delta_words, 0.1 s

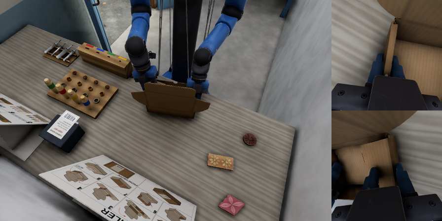R -72 693 513, 21 95 -24, -95 25 17, 38. L 124 747 470, -10 83 -55, -98 -1 17, 18. Base. Camera 770, -1 86 51, 100 1 0

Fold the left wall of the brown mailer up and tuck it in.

R right 2 down 12 near 6 tipnear 7 cw 2 tipleft 5 open 1 L down 6 near 2 tipnear 1 close 1 B500500500
